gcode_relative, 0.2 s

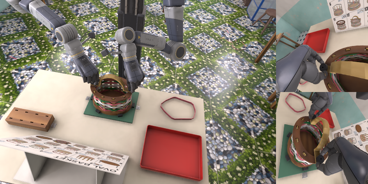R 416 -90 150, 0 0 -100, 56 83 0, 8, tips 15 30 124, 15 64 125, 6 43 64, -10 41 57, -22 41 52. L 419 94 151, 1 0 -100, -82 -58 0, 10, tips 13 -29 124, 15 -63 125, 7 -45 64, -10 -41 57, -21 -41 52. Base. Camera 977 170 813, -63 -5 -77, -16 98 7

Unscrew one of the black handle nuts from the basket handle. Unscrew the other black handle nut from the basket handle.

T1 G91 G1 X0.0 Y0.0 Z0.0 A0.0 B0.0 C0.7 S0.0
T2 G91 G1 X-0.5 Y0.5 Z-0.2 A0.0 B0.0 C0.7 S0.0
